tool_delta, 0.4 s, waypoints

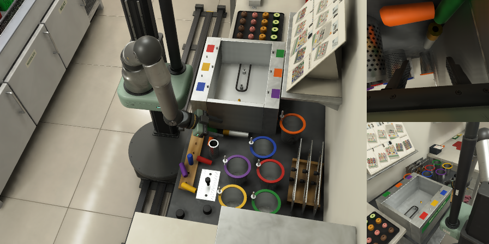R 5 1418 1012, 85 52 3, 3 -12 99, 64. Base. Camera 1501, -9 80 60, 99 11 0

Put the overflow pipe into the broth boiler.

R544500547500500500500
